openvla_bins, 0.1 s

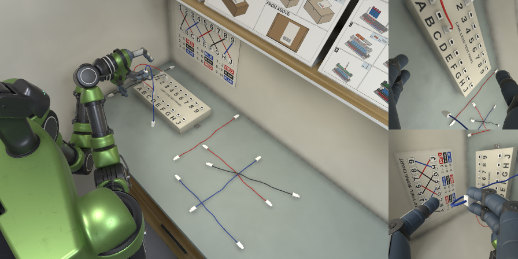R -172 -227 1264, 62 -1 78, -45 82 37, 38, tips 0 -28 145, 12 27 147, -12 27 147. L -250 -192 1528, 50 26 82, 83 -42 -38, 122, tips 0 70 145, 12 -69 147, -12 -69 146. Base. Camera 1218, 0 -65 -76

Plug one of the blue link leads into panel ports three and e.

128 128 128 128 128 128 76 128 128 128 128 128 128 128 128 128 128 128 128 128 128 128 247 128 128 128 128 128 128 128 128 128 128 128 128
